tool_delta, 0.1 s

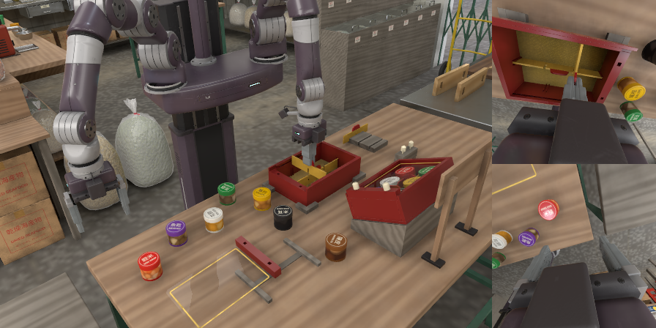R -362 562 726, 0 100 0, -85 0 -52, 94. L 145 637 1043, 0 100 0, -77 0 -64, 3. Base. Camera 731, -3 52 85, 100 7 0

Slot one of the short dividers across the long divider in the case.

R500500500500500500500 L500500510500501500497 B500500500
